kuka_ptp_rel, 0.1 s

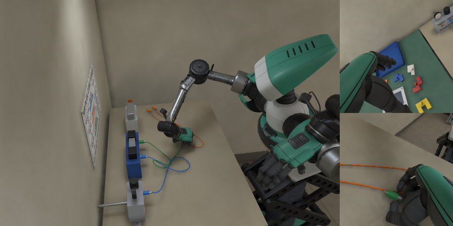R joints 121 34 -127 92 -63 105 51, 445 -254 9, 3 -40 -92, -100 -9 0, 13, tips 18 27 106, 18 67 108, 7 44 74, -10 40 66, -22 39 60. L joints 16 92 58 110 100 -111 24, 357 401 377, 0 0 -100, -100 0 0, 96, tips 15 12 123, 21 -106 124, 4 -106 125, -13 -107 122, -28 -104 102. Torso joints 155. Base. Camera 752 881 939, -18 -82 -54, -97 23 -3

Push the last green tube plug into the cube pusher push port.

R: PTP_REL {A1 -0.30, A2 -0.11, A3 -0.08, A4 -0.30, A5 -0.19, A6 -0.19, A7 -0.18}
R: GRIP(12.9)
